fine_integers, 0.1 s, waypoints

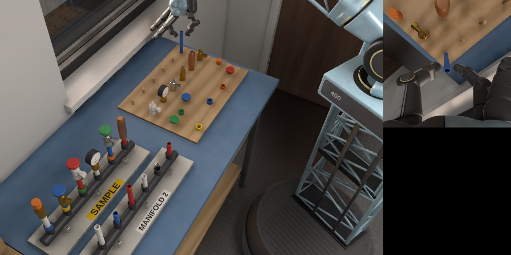R 192 -821 122, 5 -2 -100, 94 -35 5, 31, tips 0 -28 176, 30 122 159, 0 26 178, -30 123 159. Base. Camera 1024 362 1154, -40 -52 -75, -81 59 2
19178,-82093,12224,25490,17668,469,3060,0,-2797,17597,3034,12206,15939,0,2593,17796,-3034,12264,15890,0,0,0

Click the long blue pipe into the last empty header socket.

19178,-82093,12024,25488,17670,468,2127,0,-2284,17596,3034,12453,15704,0,2093,17795,-3034,12501,15673,23,-1,-9
